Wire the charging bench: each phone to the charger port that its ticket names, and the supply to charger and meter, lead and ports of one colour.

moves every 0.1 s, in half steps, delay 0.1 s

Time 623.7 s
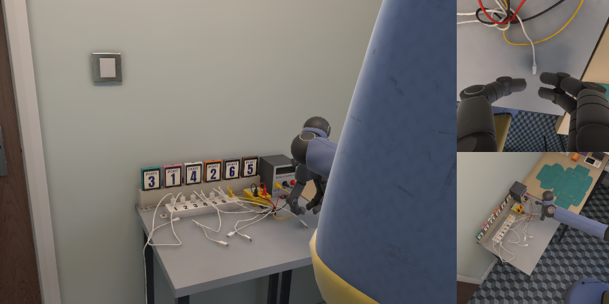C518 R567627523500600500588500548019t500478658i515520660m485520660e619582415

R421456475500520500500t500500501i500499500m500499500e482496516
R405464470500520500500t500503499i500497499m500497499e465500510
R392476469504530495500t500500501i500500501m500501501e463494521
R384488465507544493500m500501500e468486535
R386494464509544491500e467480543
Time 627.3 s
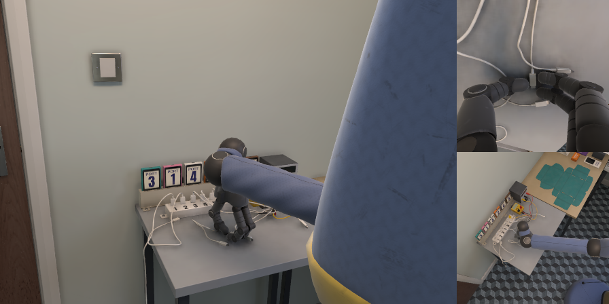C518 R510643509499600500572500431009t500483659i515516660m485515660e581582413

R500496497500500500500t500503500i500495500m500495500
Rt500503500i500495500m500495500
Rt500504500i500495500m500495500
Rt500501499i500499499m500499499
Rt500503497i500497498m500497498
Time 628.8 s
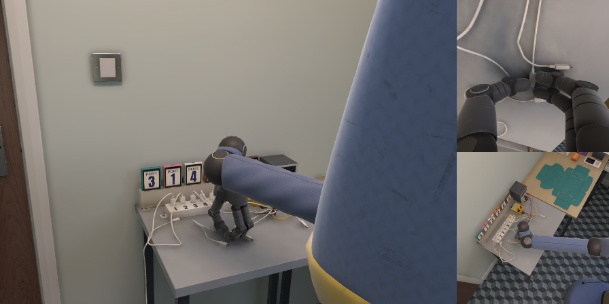C518 R509641506500600500572500431004t500485659i515512660m485511660e584582414

R484478467500492500500
R482482464500490500500
R482486464500490500500
R481492462498492501500
R479496461498494501500
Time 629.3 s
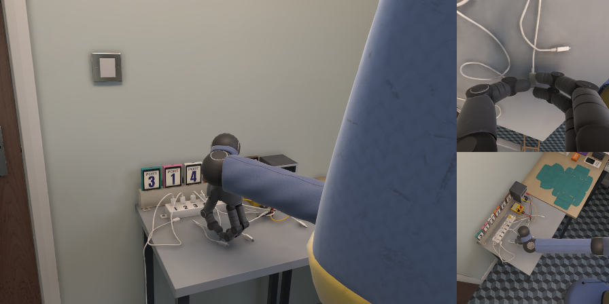C518 R505637497500600500578500437004t500485659i515512660m485511660e588583412

R477496460500494500500
R477496460500494500500
R479496461498494501500
R479496461498494501500i500490494m500494497
R483496466500494500500t500508496i500487493
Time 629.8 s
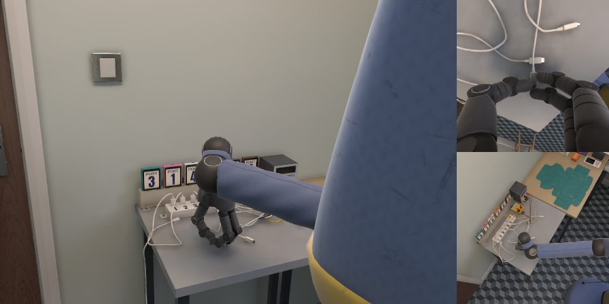C518 R499637488500600500581500441000t500489657i515515663m485504656e588584410

R484498470
R489498478500498500500t500505499i500485491
R493496483
R496496491501498502500i500484489m500498500
hold
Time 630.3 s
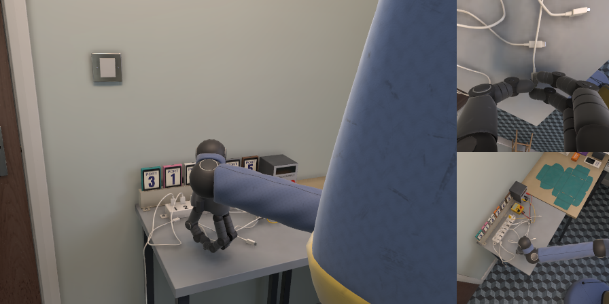C518 R496637483500600500582500443000t500490657i515515663m485504657e589585409

hold
hold
hold
R497496495500502500500
R493496493
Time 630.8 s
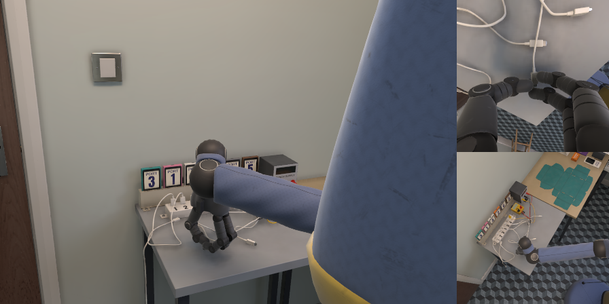C518 R496637483500600500582500443000t500489658i515515663m485503657e589585408

R484496492500504500500
R479498491500508500500t500506498i500483489
R472498488499510498500
R468498486499510498500
R464496487500510500500
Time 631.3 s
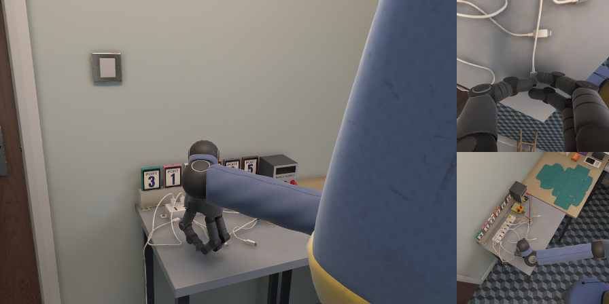C518 R490638481500600499578499438000t500487661i515513661m485502657e584584410

R465498488501510502500
R465498493500512500500t500509493i500487492
R465498496500512500500
R466496497500510500500t500513490i500496502m500498500
R472498495500508500500
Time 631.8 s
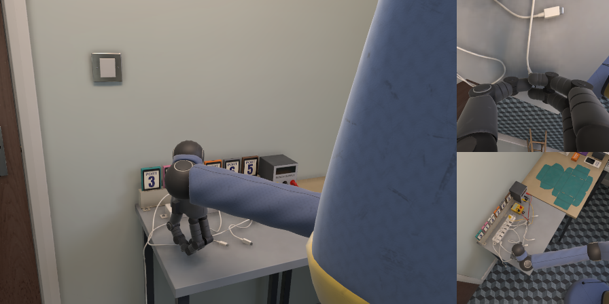C518 R481638479500600499572499430000t500488661i515501652m485502656e576582410

R480496497502506499500
R489496498503504500500
R496498498501502502500t500513491i500498504m500497499
R498498497
hold
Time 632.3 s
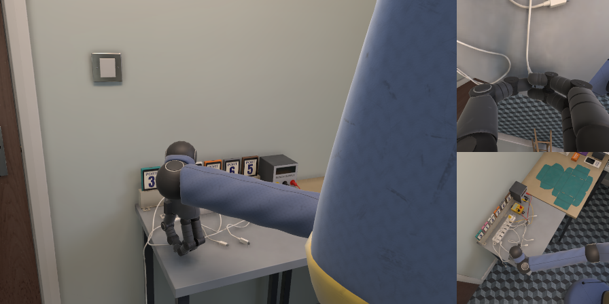C518 R478638479500600500569500428000t500488662i515501653m485501657e573581410

hold
hold
hold
R505496497500498500500
R511498495500492500500
R521502492500486500500
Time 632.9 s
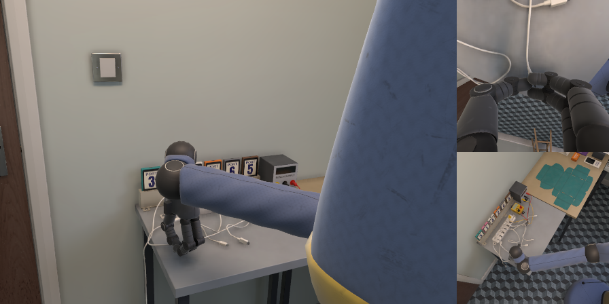C518 R478638479500600500570500429000t500488662i515501654m485501657e574582409

R529504492500482500500
R536506492502480499500
R537506493502480499500
R532506497500486500500
R524504500500490500500
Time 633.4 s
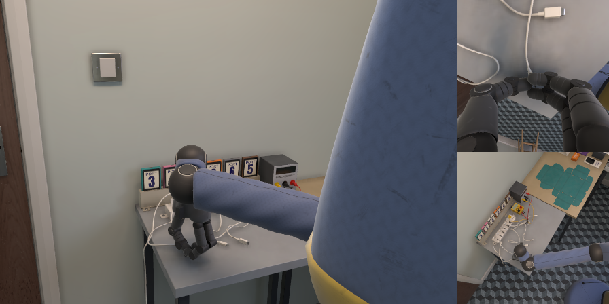C518 R487640478500600500581500442000t500488662i515501654m485501657e582585406

R517502500
R511500502t500513490i500498503
Rt500507492i500504504m500503500
Rt500496496i500515506m500515502
Rt500487497i500521506m500519502
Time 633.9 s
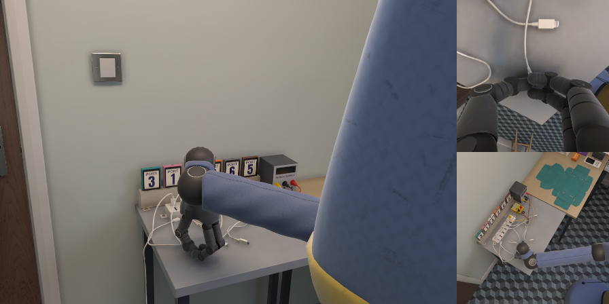C518 R489641479500600500583500444000t500488662i515501653m485502657e583585405

Rt500486498i500523507m500520503
Rt500489500i500514502
Rt500496500i500506501m500507501
hold
hold
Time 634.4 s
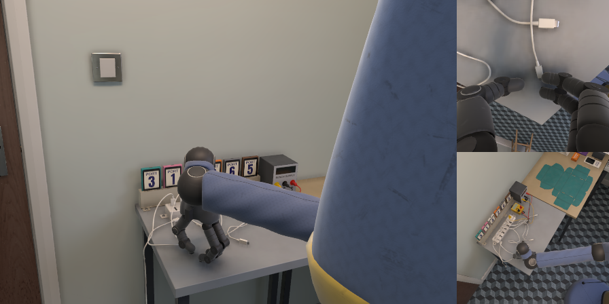C518 R490641479500600500583500444028t500474659i515525660m485524660e583585405

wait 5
R500496497
R500490497
R500480497
R500468497
R502460499
